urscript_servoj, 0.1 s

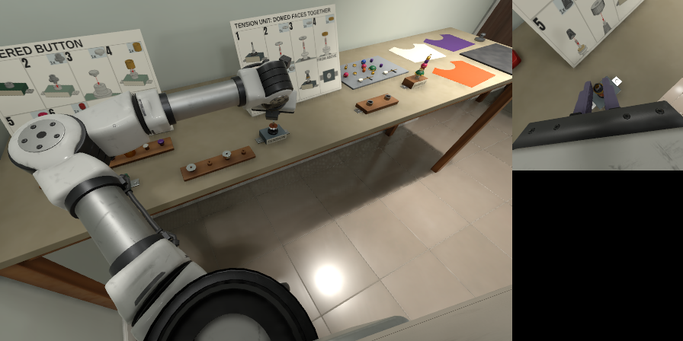R joints -39 101 83 119 114 70 -66, 766 -211 967, 63 -25 -74, -37 -93 0, 19. Torso joints 563. Base. Camera 244 -20 1350, 62 -16 -77, -26 -97 0
servoj([-0.6811, 1.7690, 1.4423, 2.0772, 1.9954, 1.2270, -1.1450])
rq_move(211)
set_torso([0.563])
set_base([0.000, 0.000, 0.0000])

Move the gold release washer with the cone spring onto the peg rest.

servoj([-0.7278, 1.7802, 1.4355, 2.1357, 1.9984, 1.2444, -1.1932])
rq_move(255)
set_torso([0.564])
set_base([0.000, 0.000, -0.0001])
